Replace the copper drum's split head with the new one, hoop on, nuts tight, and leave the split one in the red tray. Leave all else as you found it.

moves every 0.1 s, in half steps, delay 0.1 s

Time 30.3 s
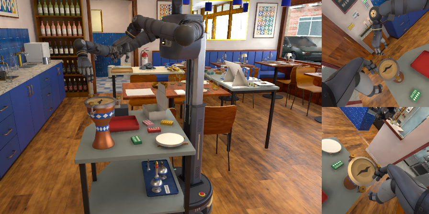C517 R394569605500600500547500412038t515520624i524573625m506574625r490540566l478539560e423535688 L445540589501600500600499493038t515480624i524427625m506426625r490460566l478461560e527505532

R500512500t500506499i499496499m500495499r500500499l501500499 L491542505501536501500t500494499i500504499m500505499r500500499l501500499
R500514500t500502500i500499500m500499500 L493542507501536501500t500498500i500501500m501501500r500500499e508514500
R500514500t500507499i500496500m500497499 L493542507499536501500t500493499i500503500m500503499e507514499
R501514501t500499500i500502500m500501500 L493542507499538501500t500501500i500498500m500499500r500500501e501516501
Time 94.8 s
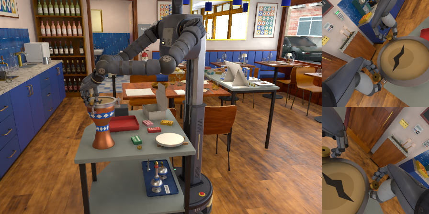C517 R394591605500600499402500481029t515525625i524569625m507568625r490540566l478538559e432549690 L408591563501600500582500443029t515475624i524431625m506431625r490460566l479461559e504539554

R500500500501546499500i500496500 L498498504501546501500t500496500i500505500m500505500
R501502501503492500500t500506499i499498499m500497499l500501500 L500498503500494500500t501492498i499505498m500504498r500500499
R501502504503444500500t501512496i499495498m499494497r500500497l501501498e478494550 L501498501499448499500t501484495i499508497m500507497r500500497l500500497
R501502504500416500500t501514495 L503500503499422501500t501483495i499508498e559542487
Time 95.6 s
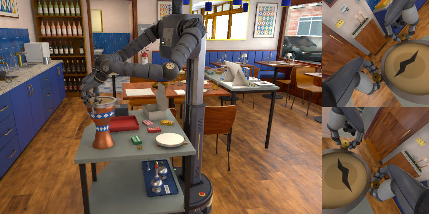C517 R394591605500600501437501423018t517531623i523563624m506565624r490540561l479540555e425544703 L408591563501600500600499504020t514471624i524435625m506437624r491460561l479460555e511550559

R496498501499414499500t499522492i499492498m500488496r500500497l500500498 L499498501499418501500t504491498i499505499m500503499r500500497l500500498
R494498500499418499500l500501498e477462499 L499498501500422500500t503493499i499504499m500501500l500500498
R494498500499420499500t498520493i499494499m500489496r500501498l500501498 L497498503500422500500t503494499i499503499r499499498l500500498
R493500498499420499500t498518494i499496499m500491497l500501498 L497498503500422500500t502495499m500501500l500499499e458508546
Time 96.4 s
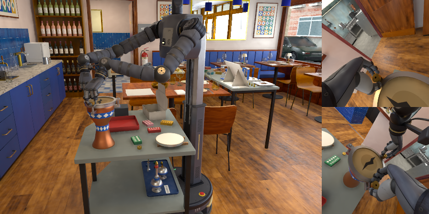C517 R393591606500600500543500410020t518529624i524562624m506566625r491540558l478541553e422533691 L408591564499600500543500590024t514473625i524434626m506435625r491460559l478459553e499554576

R500500497500526500500t499498499i500504500m500504500 L499500501499496499500t501503500i500496500m500497500
R500500500500560500500m500502500 L500500500499512499500i500496500m500497500
R503500500500578500500i500501500m500501500e500524562 L501500499500518500500
R506500500500586500500e516544547 L503500500500520500500
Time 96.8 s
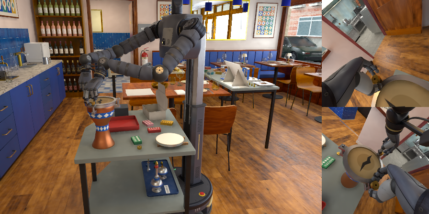C517 R393591606500600500515501401026t517527624i524566624m506569625r491540559l478541553e421535697 L407591564500600500545500589030t515477625i524430626m506432625r491460559l478459553e499554576

R506498497499590499500t499498500i500501500m500501500r500500502l501499502e534562526 L503500500500520500500t500500499
R501498499499592499500r500500503l501498503 L501500499500520500500
R499500499500596500500r500500502 L501500499501520499500
R499500499501594501500t499503501i500498501m500499500r499500506l500499505 L500500500501520499500t500495500i500506499m500504500r499499507l500501506
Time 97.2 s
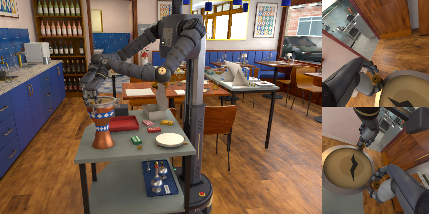C517 R394591605500600500444500417029t516525624i524567624m506570625r491540561l479539556e428547703 L408591564500600500559500581031t515477624i524429626m506432625r491461559l478459553e502555572

R500500500501574501500t499503501i500498501m500499500 L499500499500516500500t500496500
R500500500500544500500i500498501m500499500 L500500500500510500500t500501500i500502499m500501500
R499500501500506500500t500504499i500499499m500497499r500501500 L500500500500500500500t501488497i499505499m500504498r500500501l501500500
R500502503503470500500t501515496i499493498m500491497r500501498l500501498 L500500500500494500500t502475492i498511497m500510495r500500497l501500498
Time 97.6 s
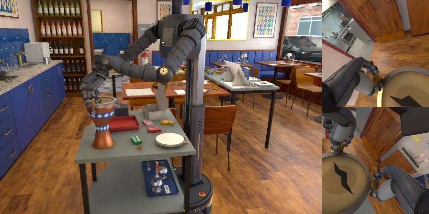C517 R394591605500600499420499440024t515528624i524565625m506570625r490540566l479539560e431550699 L408591564500600500565500576026t515475624i524435625m506435625r490460566l478460559e503555571

R500502503503436500500t502524491i498488496m499486495r500500497l501500497 L499498501499486501500t504462484i497517494m499516492
R499500501501414499500t503526489i498486495m499485494r500500497l501500497 L497496500499480501500t504465485i498513495r500500497l500500497
R499498501499408499500t502523490i498489496r500500497l501501497 L497496497500478500500t503467486i498514495m499516493r500500497
R497498500499408499500t501523491i498489497m500485495r500500497l501500498 L497496497500480500500t503470488i499514495m500515494l501500498
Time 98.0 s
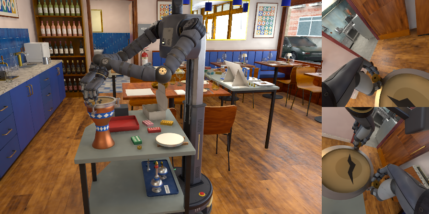C517 R394591606500600501463501407016t517534623i524562624m505568625r490540562l479539556e426545704 L408591564500600500555500584019t516471623i523438624m505437624r490460562l479460556e501555573

R497498500500410500500t500520492i498490497r500500497l500500498 L499496499500480500500t502474491i499511497m500512496r500500497l501499498
R497498497500412500500t500519493i499492498m500487496r500500497l500500498 L499496499500480500500t501480494i499508498m500509497l500499498
R499498496499414499500t499515495i499495498m501490497l500500498 L499496499500482500500t501485496i499505498m500507497r500499497l500500498
R499498496497430500500t498511496i499497499m501492497r500501497l500501498 L499496499500486500500t500490498i499503499m501505498l500500498
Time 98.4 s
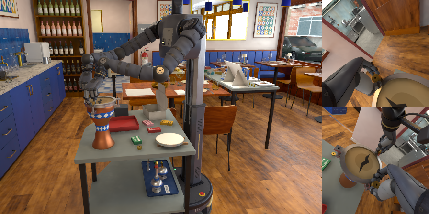C517 R393591606500600501527501404016t517533623i524561624m505567625r490540559l479540554e423538695 L408591564500600500542500591020t515472624i523438625m505436625r490460559l479460553e498554576

R502496496497450500500t498508497i500499499m501494498l500501498 L499496499500490500500t501493498i500502499m501504498r500499498l500499498
R503490497499472499500t498506498i500501500m500496499 L500490500500494500500t501495499i500501500m501503499
R503484497r500501499l500501499 L501482501t501495499i501500500m500503499r499499499
R503478497t499512497i499498500m500494498 L500478503t501492498i500501499m500505498r499498500
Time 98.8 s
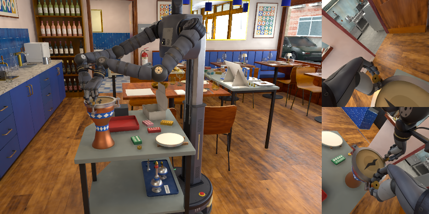C517 R393590606500600500548500412019t516531623i524562624m506567625r490541557l478541552e424536689 L408590564500600500538500593021t515473624i523438625m507435625r490459557l478459551e497554577

R503478497t500515495i499496499m500492497r500502499 L500480500t501491498i499502499r499498499
R501486499 L501488499t501491498
Rt500513496i499495499m500490497 Li500501500m500501500r501500500
Lt499505502i501496502m500496502r501503509l501502507
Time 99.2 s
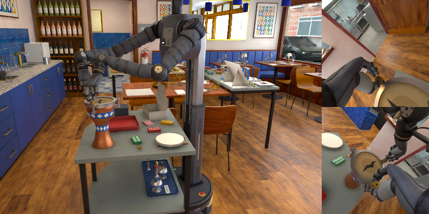C517 R393587605500600500548500413018t515532623i523562624m506568625r490543556l478541551e423534689 L408587564500600500538500593009t516464622i523440624m506440623r490457556l478459551e497553577

R500500500
Rt500511497i500496499m500491497
Rt500509498i500498499m500492497 Ll500500503
Rt500507498m500493497 Lt500508500i500493500m500493500r499500501
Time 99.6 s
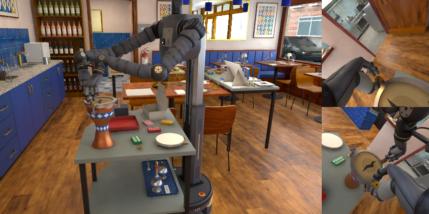C517 R393587605500600500548500412018t515531624i524561625m507568626r490543556l478541551e423534689 L408587564500600500538500593019t515470624i524436626m506436625r491460565l479461558e497553577

Rt500506499i499500500m499494498 L500498500t500509500i500492500m500491500
L500496500500508500500i500493500m500493500
Rt500507498 L501496501500526500500
Ri500499500m500495498 L504500499500552500500e539504457
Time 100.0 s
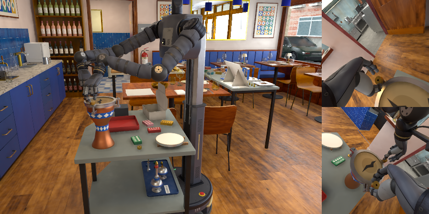C517 R393587605500600500548500412019t515531624i523562625m506567626r490543556l478541551e423534689 L408586564500600500546500589036t515478624i524428626m507428625r490460566l479461559e498553575

Rt500505498i501500500 L506500497500582500500
Rt500505499 L504498496500604500500
R501498499t500506498 L504498499500612500500
Rt501509498i499498500m500493498 L503498500501610501500
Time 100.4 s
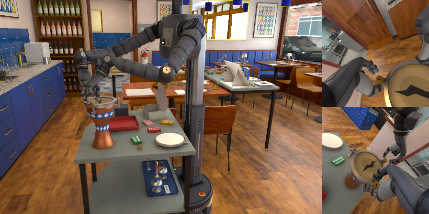C517 R393587605500600500548500412019t515531624i524562625m506568625r490543556l478541551e423534689 L409586564501600499592499539036t515479624i524428626m507428625r490460566l479461559e509552562

L501498499501604501500
Rt501510497i499497499 L500498497501600501500e496456463
Rt500508498 L500498497503596500500
Rt500505499i500499500m500494498 L500496497503594500500
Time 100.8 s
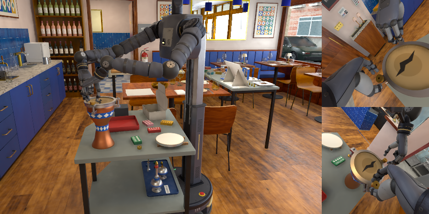C517 R393587605500600500548500412018t515532624i523562625m506568626r490543556l478541551e423534689 L409586563501600499594499466036t515479624i524428626m507428625r490460566l479461559e509544554

L500498500501580501500
Rt500505499m500495498 L499498501500560503500
Rt499504499i500501500m500496499r499500501l500500501 L500498503500536500500
Rt499502500r500499502 L501498501500514500500
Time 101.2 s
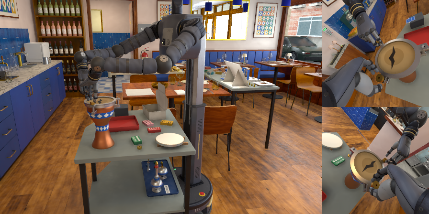C517 R393587605500600500548500412019t515530624i523562625m506567626r490543556l478541551e423534689 L409586563500600500569500428036t515479624i524428626m507428625r490460566l479461559e501538557

Rm500497499r500499503l501499502
Rt500501500r500499503l501499503 L501500499500500500500
Rr500499503l501499503
Rr500499503
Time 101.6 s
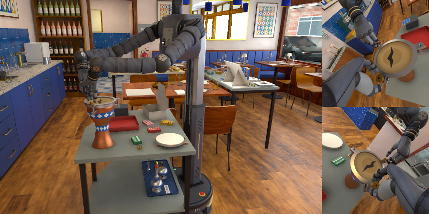C517 R393587605500600500548500412021t515529625i523563625m506567626r490542559l479540554e423534689 L409586563500600500568500427036t515479624i524428626m507428625r490460566l479461559e500538557

Rt500501500m500498500l500499502 L501506501
Rr500500502 L501514501t500498500i500503500m500501500
Rr500500502l500500502 L503520500t500494500i500506500m500505500
L503522500i500506500
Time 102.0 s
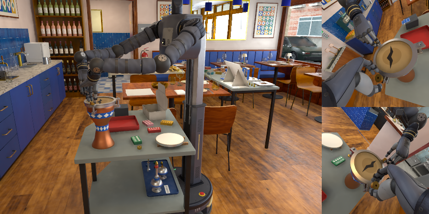C517 R393587605500600500548500412022t515528625i523563625m506567626r490541563l478539557e423534689 L409589564500600500568500427032t515477624i524431626m506429625r490460566l479461559e500539558

L501516501t500495500i500505500m500505500
Rr500500501 Lt500499500i500502500m500501500
Rm500499499 L500500500t501490497i499506498m500504498r500499499l500500499
Lt502483495i499509497m499507497r500500497l500500497
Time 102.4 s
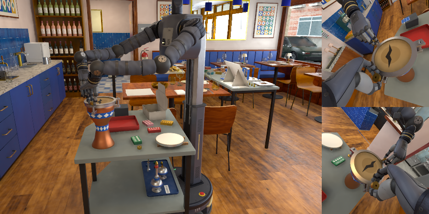C517 R393587605500600500548500412022t515528625i523563625m506567626r490541564l478540558e423534689 L409591564500600500568500427023t515472624i524435626m506433625r490460565l479461559e500540558

L501500499500488500500t501489497i499506498m500505498l501500497
L500498500500472500500t501486496i499508498m500506498r500500497
Rl501499501 L500498500500448500500t501485495i498509497m500507497r500500497l501499498
L501498499500424500500t501483495i498510497m499508497l500500498
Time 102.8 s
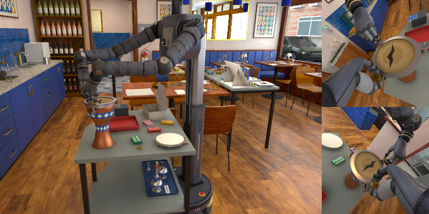C517 R393587605500600500548500412022t515528625i523563625m506567626r490541564l479540558e423534689 L409591564501600500582500443020t515470624i524436625m507434624r490460562l479460556e505543556

L501498499499410501500t501484496m499508498r500500497l500500498
L500498500499406501500t502482494i499511497m500509497r500499497l500500498
L501500501501406501500t502481494i499512497m500510497l500499498e516536523
L500500500501400501500m500509497r500499498l500499498
